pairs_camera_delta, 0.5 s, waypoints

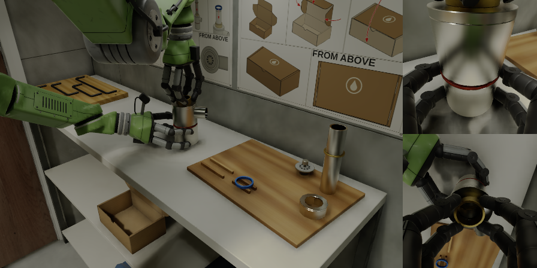R -45 -96 849, 3 89 45, 62 -37 69, 21, tips 21 -18 146, 18 20 146, -18 16 146, -18 -17 146. L -45 -7 894, 96 12 27, 19 44 -88, 56, tips 19 37 146, 18 -36 146, -18 -36 146, -18 38 146. Base. Camera 426, -3 -89 -45

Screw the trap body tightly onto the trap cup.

R: position x=+0 y=-3 z=-2 rotation rx=-1.2 ry=-33.2 rz=-16.7 grip=+18 thumb thumb_x=-2 thumb_y=-9 thumb_z=+0 index index_x=+0 index_y=+8 index_z=+0 middle middle_x=+0 middle_y=+10 middle_z=+0 ring ring_x=+0 ring_y=-12 ring_z=+0 | L: position x=+0 y=+0 z=-1 rotation rx=-0.1 ry=+0.4 rz=-0.9 grip=-14 thumb thumb_x=+0 thumb_y=-33 thumb_z=-11 index index_x=+2 index_y=+47 index_z=-20 middle middle_x=+2 middle_y=+47 middle_z=-19 ring ring_x=+2 ring_y=-46 ring_z=-19 | base forward=+0 left=+0 turn_left=+0.0
